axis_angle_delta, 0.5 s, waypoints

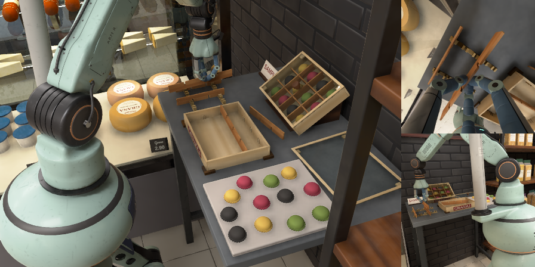R 392 374 70, 1 0 -100, 10 -99 0, 0, tips 0 -9 146, 5 5 145, -5 5 146. Base. Camera 106 -757 732, 17 77 -61, 96 -27 -7

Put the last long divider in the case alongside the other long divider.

position: -1.6 -8.5 0.0; rotation: -0.01 0.01 1.00 30.7; gripper: 3.0; thumb: 0.0 2.7 -1.7; index: -2.8 -1.7 -2.4; middle: 2.8 -1.8 -2.6
base: 0.0 0.0 0.0
